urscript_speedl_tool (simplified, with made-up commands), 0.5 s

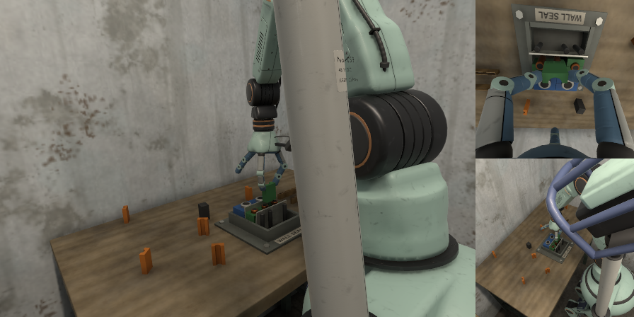R 62 264 781, -1 100 -2, -97 -2 -22, 97, tips 0 -29 146, 25 15 148, -97 56 127. Base. Camera 397, -1 24 97, 100 6 0

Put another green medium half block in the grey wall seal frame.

speedl(in_tool([0.010, 0.009, 0.000, 0.00, -0.01, 0.03]), a=5)
rq_move(107)
set_thumb([0.000, 0.000, 0.000])
set_index([0.000, 0.000, 0.000])
set_middle([0.000, 0.000, 0.000])
set_base([0.000, 0.000, 0.000])
